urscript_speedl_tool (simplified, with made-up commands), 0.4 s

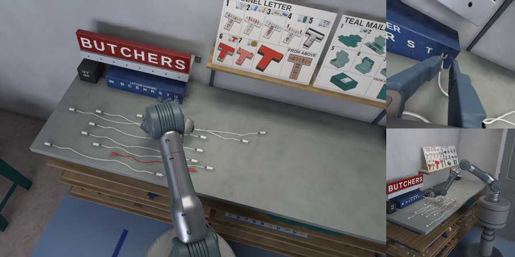R -2 1189 969, 38 37 85, 92 -18 -34, 19. Base. Camera 1255, 6 82 57, 100 -7 0

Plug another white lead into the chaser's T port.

speedl(in_tool([-0.005, 0.225, -0.060, -0.77, -0.13, 0.30]), a=5)
rq_move(189)
set_base([0.000, 0.000, 0.000])
